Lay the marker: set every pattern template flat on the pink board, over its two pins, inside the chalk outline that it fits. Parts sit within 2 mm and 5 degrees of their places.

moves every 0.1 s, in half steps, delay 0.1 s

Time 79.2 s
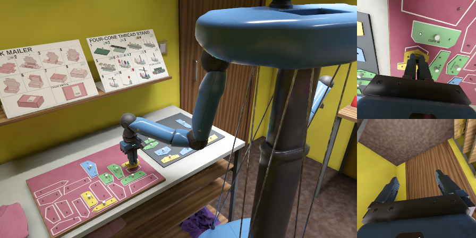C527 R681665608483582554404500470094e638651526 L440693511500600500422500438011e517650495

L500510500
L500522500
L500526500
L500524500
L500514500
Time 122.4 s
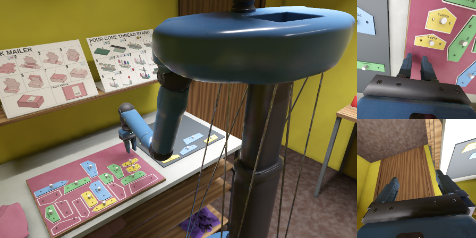C527 R612665597471582549414500449094e590651508 L437692537500600499422499438026e480647472

L617500540
L617502537
L605512530
L585520523
L548516513
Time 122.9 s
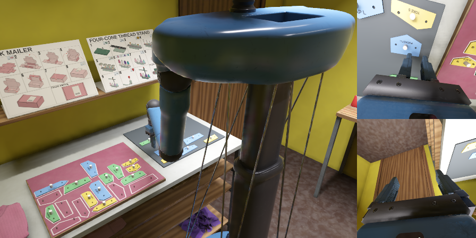C527 R612665597471582549414500449094e590651508 L468693548500600500422500438026e489648472

L516506505
hold
L497500500500500500500
hold
L500502500
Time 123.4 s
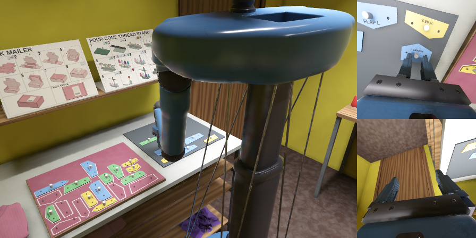C527 R612665597471582549414500449094e590651508 L474695549500600500422500438026e490648472

L500516500
L500530500
L500530500
L500522500
L500512500
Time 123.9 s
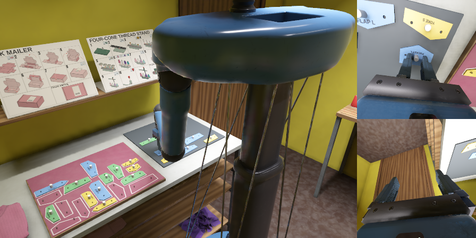C527 R612665597471582549414500449094e590651508 L474700550500600500422500438026e490648472

hold
hold
L500498500500500500474
hold
L500500500
hold
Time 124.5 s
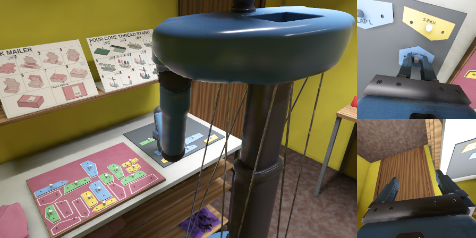C527 R612665597471582549414500449094e590651508 L474702550500600500422500438019e490648472

hold
hold
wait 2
L500466500
L494438495
L457446468
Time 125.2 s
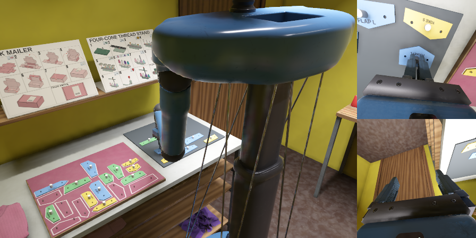C527 R612665597471582549414500449094e590651508 L474697550500600500422500438011e490648472

L418470439
L400488426
L397496424
L397500424
L399502425
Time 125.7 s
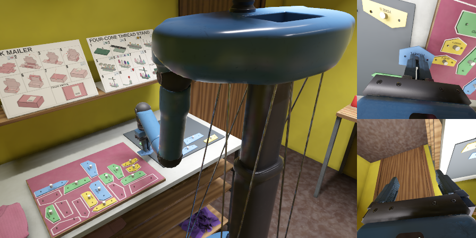C527 R612665597471582549414500449094e590651508 L451691533501600500422501438011e488650464

L399500425
L399500425
L399500425
L399502425
L396500426
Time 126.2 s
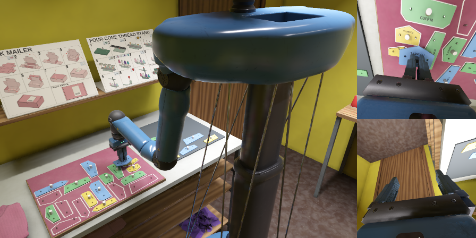C527 R612665597471582549414500449094e590651508 L424691512501600500422501438011e483650460

L396500426
L396500426
L399500425
L399500425
L397500424
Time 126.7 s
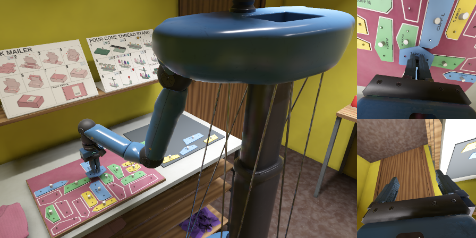C527 R612665597471582549414500449094e590651508 L396691492500600500422500438011e470647461

L397500424
L396498426
L398498427
L400500426
L412510435
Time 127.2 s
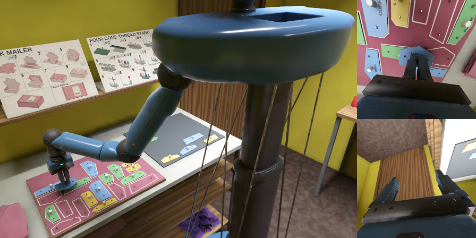C527 R612665597471582549414500449094e590651508 L368691471501600500422500438011e449638458

L428518446
L458512469
L486502489
hold
hold
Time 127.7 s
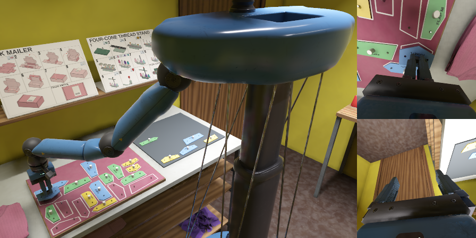C527 R612665597471582549414500449094e590651508 L356694462500600500422500438011e435629455

L502510501
L499522502
L499526502
L500522500
L500514500
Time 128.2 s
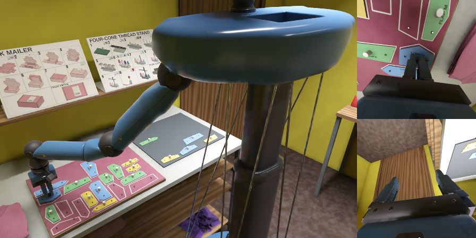C527 R612665597471582549414500449094e590651508 L356698462500600500422500438011e435628455

hold
hold
hold
L500500500500498500515
hold
L500500500500500500500
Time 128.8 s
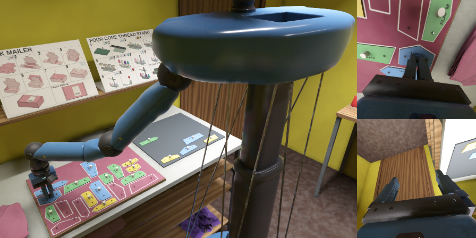C527 R612665597471582549414500449094e590651508 L356699462500600500422500437011e434628455

hold
hold
hold
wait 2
L500474500
L507454508
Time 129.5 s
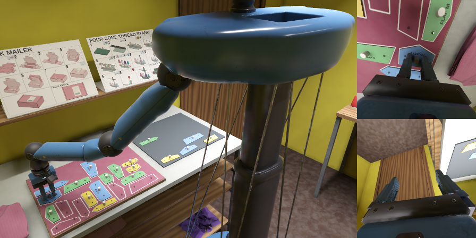C527 R612665597471582549414500449094e590651508 L356699462500600500422500437026e434628455

L536462542
L567484577
L581496595
L585498600
L583500599
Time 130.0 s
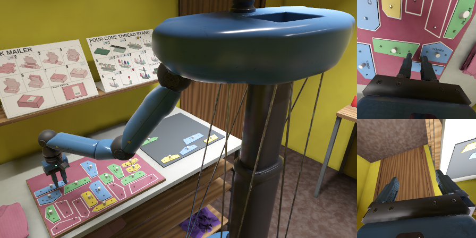C527 R612665597471582549414500449094e590651508 L368692476500600500422499437026e446636460

L583502596
L581502595
L583500596
L582500598
L582500598
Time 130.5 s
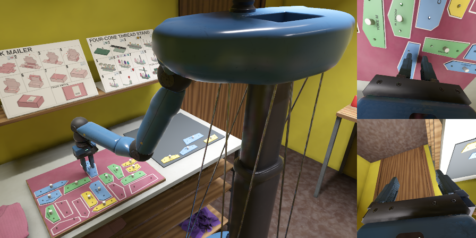C527 R612665597471582549414500449094e590651508 L390692503500600499422499437026e461643467

L583500596
L581500595
L580500597
L582500598
L582498598
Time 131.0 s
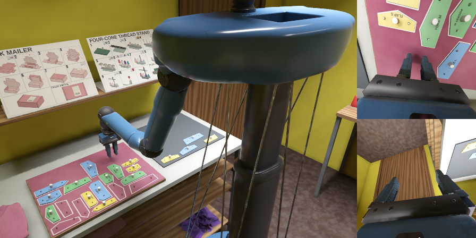C527 R612665597471582549414500449094e590651508 L413692530500600499422499437026e469644474

L581498595
L581500595
L580500597
L580498597
L580500594
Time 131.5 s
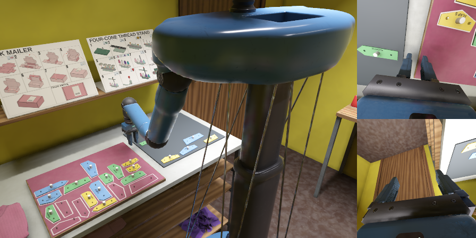C527 R612665597471582549414500449094e590651508 L436692557500600499422499437026e474640487

L570512584
L557520567
L533514537
L509502512
hold
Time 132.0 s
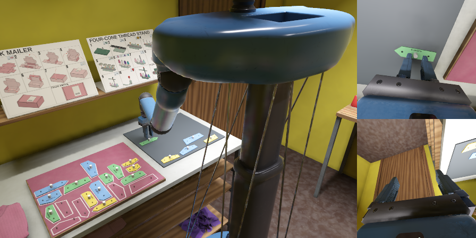C527 R612665597471582549414500449094e590651508 L453695577500600499422499437026e478633501

hold
hold
L500500500500502500500
L500510500
L502526501
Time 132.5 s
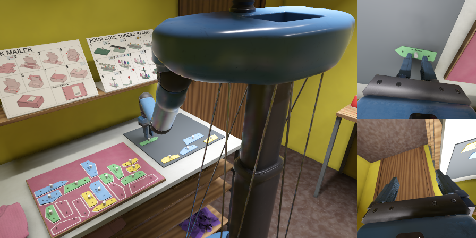C527 R612665597471582549414500449094e590651508 L453695577500600500422500438026e478633501

L500532500
L500526500
L500516500
hold
hold
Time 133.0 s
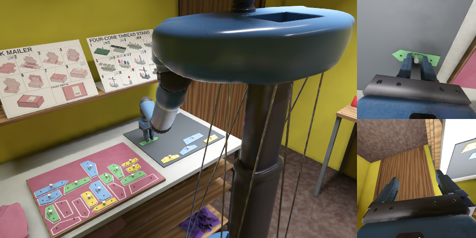C527 R612665597471582549414500449094e590651508 L453702577500600500422500438026e477632502

L500500500500500500474
hold
hold
hold
hold
hold
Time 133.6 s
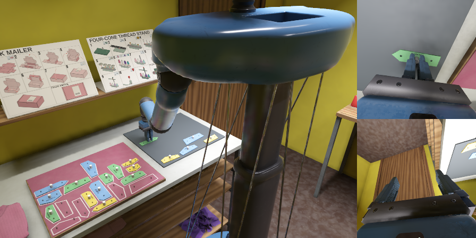C527 R612665597471582549414500449094e590651508 L453702577500600500422500438011e477632502

hold
hold
L500466500
L496438492
L478446452500506500500
L461470409500514500500
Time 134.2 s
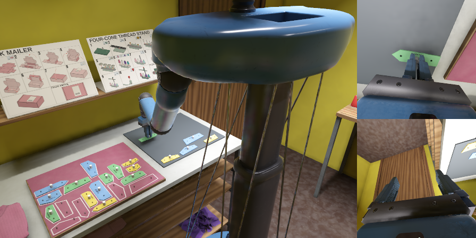C527 R612665597471582549414500449094e590651508 L452693575500600500421500438011e478633501

L452488390500526500500
L449496388498536499500
L449502388497540500500
L450502389499542502500
L450502389500542500500
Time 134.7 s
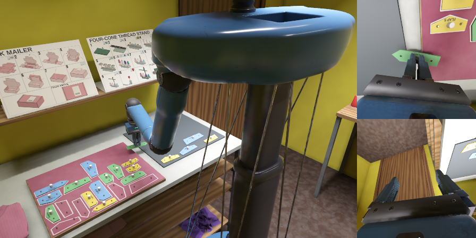C527 R612665597471582549414500449094e590651508 L439691546500600500407500464011e478644479

L450502389498540499500
L452502387497540500500
L450500386499542502500
L449500388499542502500
L450502389497540500500
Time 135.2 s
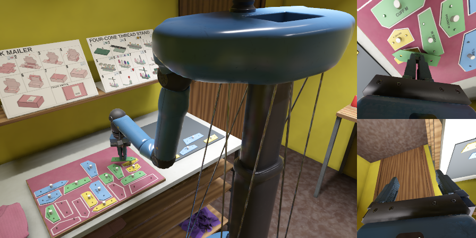C527 R612665597471582549414500449094e590651508 L425691515500600501400500502011e481649463

L450502389497540500500
L450500389499542502500
L449500388500542500500
L449502388500540500500
L449502388499540502500
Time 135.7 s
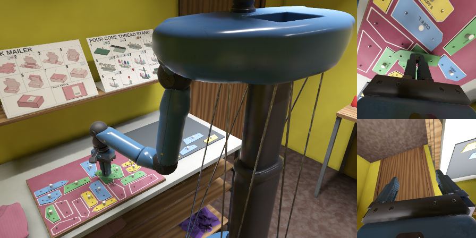C527 R612665597471582549414500449094e590651508 L412691485500600501408500540011e483650455

L449500388499542502500
L450500389497542500500
L451502392497540500500
L455512402499536502500
L463518418499530502500
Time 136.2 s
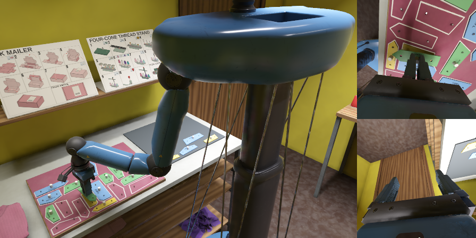C527 R612665597471582549414500449094e590651508 L398691456500600501430500571011e477649451

L480514453499516502500
L493506485
hold
hold
L500510500500502500500
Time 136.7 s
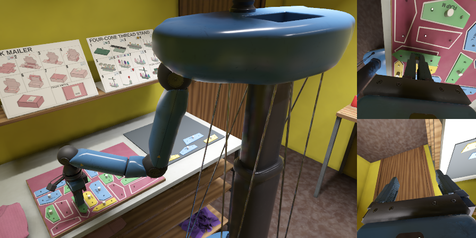C527 R612665597471582549414500449094e590651508 L395694447499600500437499578011e474649449

L500522500
L500526500
L500524500
L502514501
hold
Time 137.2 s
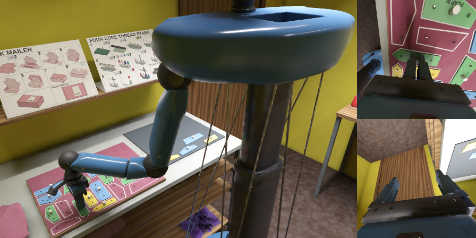C527 R612665597471582549414500449094e590651508 L395699447500600500438500578011e474649449

hold
hold
L500500500500500500515
hold
hold
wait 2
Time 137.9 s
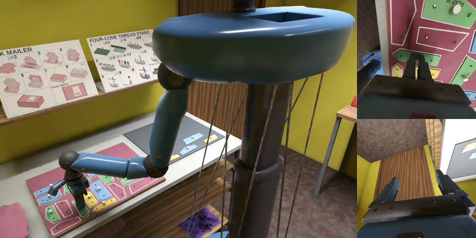C527 R612665597471582549414500449094e590651508 L395699447499600500438500578019e474649449

hold
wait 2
L500474500
L505452506
L539462539500492500500
L576484571501482498500
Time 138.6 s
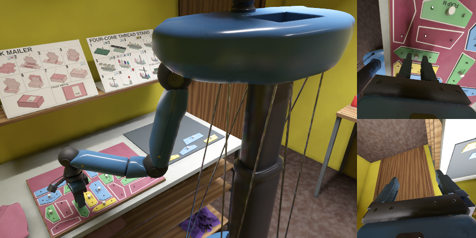C527 R612665597471582549414500449094e590651508 L395694448499600500438499578026e474649449

L595494587500470500500
L595498590500458500500
L595500590501452498500
L595502590501450498500
L593502589501452498500
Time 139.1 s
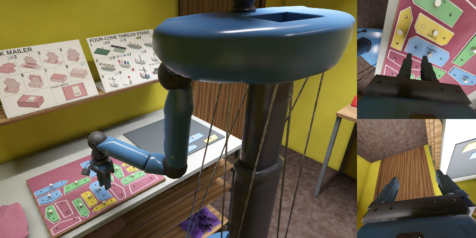C527 R612665597471582549414500449094e590651508 L419692471499600500417499555026e494651449

L593500589501452498500
L595500590501452498500
L595500590501450498500
L593502589501450498500
L592502591503452500500
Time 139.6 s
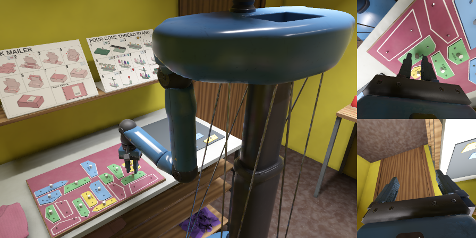C527 R612665597471582549414500449094e590651508 L444692495499600499401499512026e502651443

L594500592503452500500
L594500592501452498500
L595500590501450498500
L592502591501452498500
L582512581501458498500
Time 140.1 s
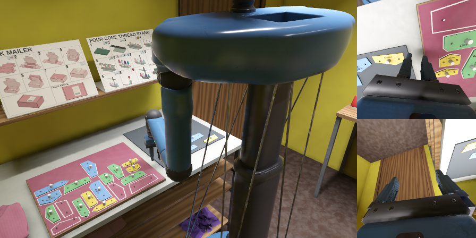C527 R612665597471582549414500449094e590651508 L470692520499600499406499467026e496651447

L568520566501466498500
L540516537504480498500
L513506512
L502500501501498498500
hold
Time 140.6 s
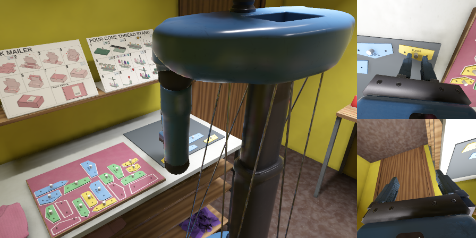C527 R612665597471582549414500449094e590651508 L484695533500600500417500445026e494651455

hold
L499520502
L499536504
L500532503
L500520500
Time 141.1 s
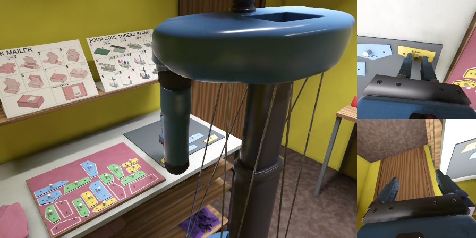C527 R612665597471582549414500449094e590651508 L484699534500600500417500444026e494651455

L498510499
L500502500
hold
L500500500500500500474
hold
L500500500
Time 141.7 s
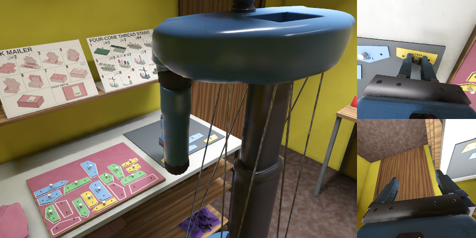C527 R612665597471582549414500449094e590651508 L484702534500600500417500444026e494651455

hold
hold
hold
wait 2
L500466500
L495438494
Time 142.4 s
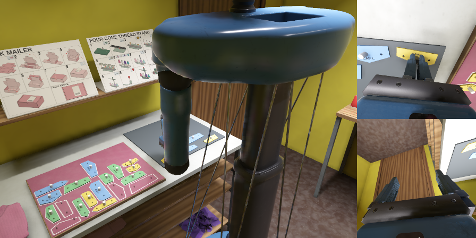C527 R612665597471582549414500449094e590651508 L484701534500600500417500444011e494651455

L464446461
L432470427
L418486409
L415496407499498502500
L415502407499496502500
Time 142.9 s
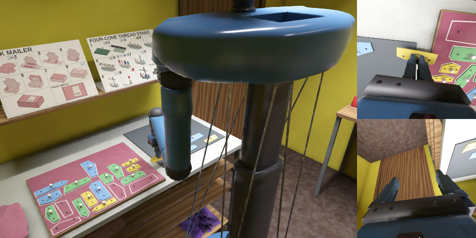C527 R612665597471582549414500449094e590651508 L470691518501600501417501444011e496651447

L416502408
L418500409
L415500410499498502500
L415500407
L415500407498498503500
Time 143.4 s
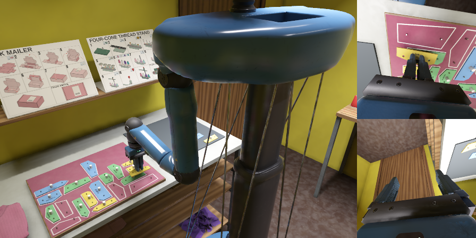C527 R612665597471582549414500449094e590651508 L447691494501600501418501442011e503650440

L415502410498498503500
L415502410497498500500
L415500407497498500500
L415500407499498502500
L416500408499498502500
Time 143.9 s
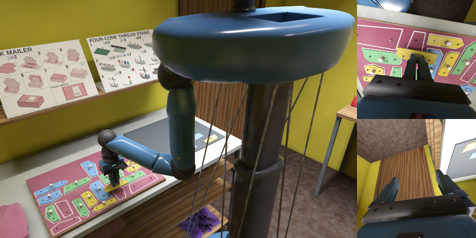C527 R612665597471582549414500449094e590651508 L424691469500600501420501441011e500651447

L413500409
L413500409497498500500
L415500407
L415500407499498502500
L417500411499496502500
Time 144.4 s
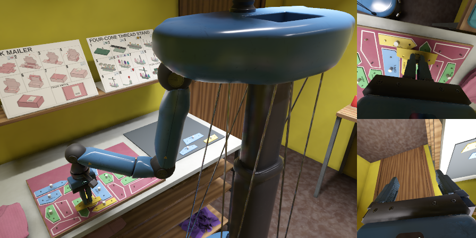C527 R612665597471582549414500449094e590651508 L401691444500600500421500439011e481650449

L425510420
L440518433
L467512461
hold
L498500499
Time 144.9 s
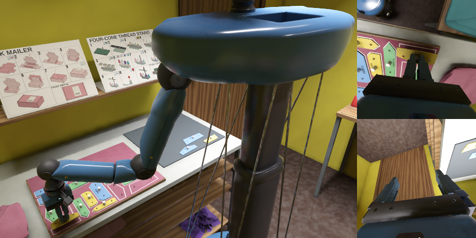C527 R612665597471582549414500449094e590651508 L386694427500600500422500438011e464645443

hold
L500502500
L500512500
L500522500
L500526500500498500500
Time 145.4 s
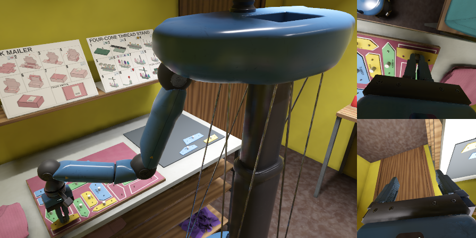C527 R612665597471582549414500449094e590651508 L386696427500600500422500438011e464645443

L500522500
L500514500
L500504500
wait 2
L500502500500500500515
hold
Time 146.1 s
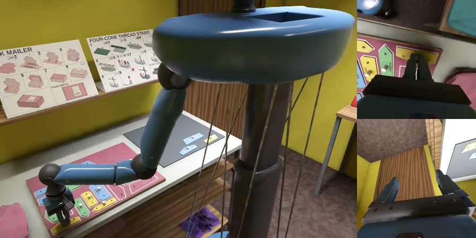C527 R612665597471582549414500449094e590651508 L386699427500600500422500437011e464646443

hold
hold
hold
hold
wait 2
L500474500
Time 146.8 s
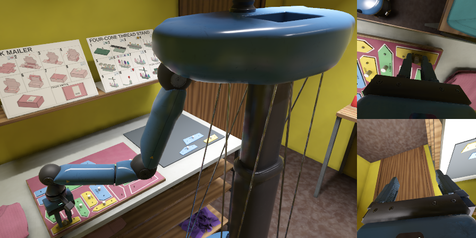C527 R612665597471582549414500449094e590651508 L386700427500600500422500437026e464646443

L505452506
L536460539
L573482574
L589492588
L589498591
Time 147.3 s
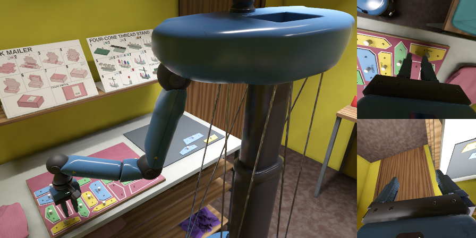C527 R612665597471582549414500449094e590651508 L393692435500600500422499437026e472648446

L589502591501498498500
L589502591
L588500590
L588500590502498501500
L589502591
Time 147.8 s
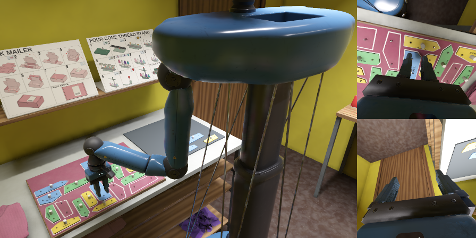C527 R612665597471582549414500449094e590651508 L418692460500600499423499437026e495651449

L589502591501498498500
L589500591
L588500590501498498500
L588502590
L589502591
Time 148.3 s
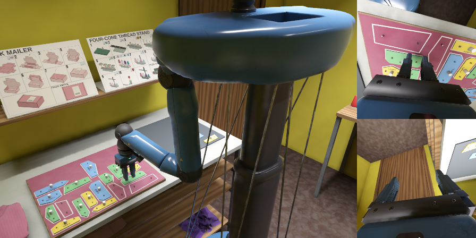C527 R612665597471582549414500449094e590651508 L442692485499600499424499435026e506650441

L589500591503498500500
L589500591
L589502591502498497500
L589502591
L588500593501498498500
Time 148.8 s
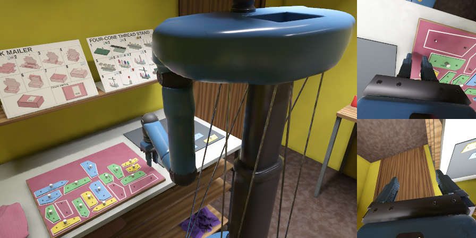C527 R612665597471582549414500449094e590651508 L466692510499600499425499434026e499651439

L588500593
L591500592501498498500
L591500592
L589500591501498498500
L588502590
